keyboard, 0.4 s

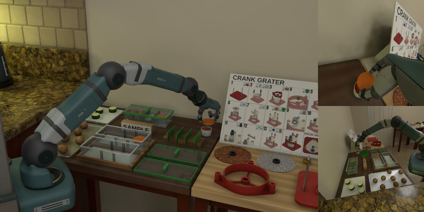R 213 722 1622, -4 95 31, 97 -3 22, 34, tips 15 11 125, 15 78 126, 6 44 70. Base. Camera 797, 0 38 93, 100 1 0

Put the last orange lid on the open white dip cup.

> a3 f10 s8 x15
